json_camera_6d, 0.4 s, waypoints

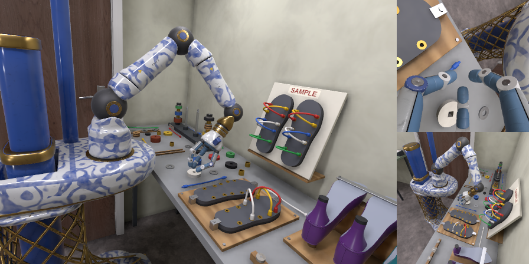R -13 127 826, -59 81 -8, -75 -50 44, 21, tips 0 -19 147, 16 9 146, -16 9 147. Base. Camera 451, 9 -95 -29
{"arm": {"position": [-0.013, 0.127, 0.826], "rotation": [-0.318, -0.317, -0.894, -0.745, -0.499, 0.442], "gripper": 0.021, "thumb": [0.000, -0.019, 0.147], "index": [0.016, 0.009, 0.146], "middle": [-0.016, 0.009, 0.147]}, "base": [0.000, 0.000, 0.000]}

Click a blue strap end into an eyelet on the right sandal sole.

{"arm": {"position": [-0.016, 0.157, 0.837], "rotation": [-0.299, -0.307, -0.903, -0.750, -0.509, 0.421], "gripper": 0.021, "thumb": [0.000, -0.019, 0.147], "index": [0.016, 0.009, 0.146], "middle": [-0.016, 0.009, 0.147]}, "base": [0.000, 0.000, 0.000]}
